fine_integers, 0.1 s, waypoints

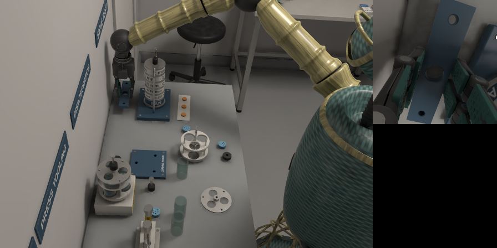R 907 -112 856, -1 0 -100, -89 -46 1, 35. Camera 187 951 1868, 28 -68 -68, -90 -44 7
90714,-11235,85621,26795,-16237,-96,3549

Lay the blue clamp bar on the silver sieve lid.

90167,-11073,92451,26929,-16174,-30,2566
